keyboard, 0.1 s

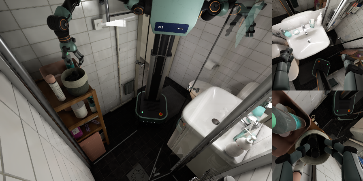R -357 483 676, 6 100 2, 100 -6 -7, 37, tips 0 -29 144, 12 26 145, -12 26 145. L 569 268 699, 2 91 -42, -98 -7 -19, 126, tips 0 75 145, 12 -74 147, -12 -74 147. Camera 1637, 3 73 69, 100 -5 0

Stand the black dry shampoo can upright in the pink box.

R> a7 f8 s5 q1 j1 z9
